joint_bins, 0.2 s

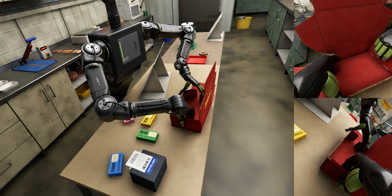R joints 57 33 -71 82 95 -65 -69, 470 -83 822, 7 2 -100, -24 97 0, 20, tips 15 26 124, 21 62 126, 4 60 125, -13 59 121, -28 58 109. L joints 69 55 -108 123 10 -47 122, 422 115 841, 6 -49 -87, -99 -13 0, 96, tips 15 27 114, 21 -121 115, 4 -121 116, -12 -122 112, -30 -119 90. Torso joints 438. Base. Camera 782 -686 1455, -55 62 -56, 80 59 -14

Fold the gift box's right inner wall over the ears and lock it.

128 128 128 128 128 128 128 13 128 128 128 128 128 128 128 128 128 128 128 128 128 128 128 121 127 130 127 114 125 133 255 128 128 128 128 128 128 128 128 128 128 128 128 129 129 128 128 128 128 128
